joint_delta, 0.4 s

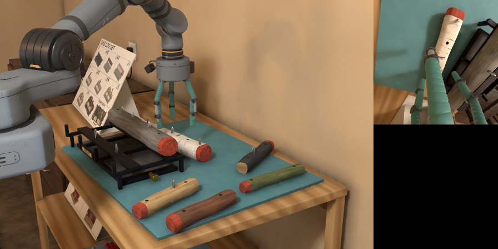R joints -25 -5 58 71 -16 60 34, 605 297 92, 0 0 -100, -34 -94 0, 99. Torso joints 843. Base. Camera -38 -947 562, 46 83 -32, 87 -49 -2

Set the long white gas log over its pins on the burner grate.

R501500555510527416518500 B500500500
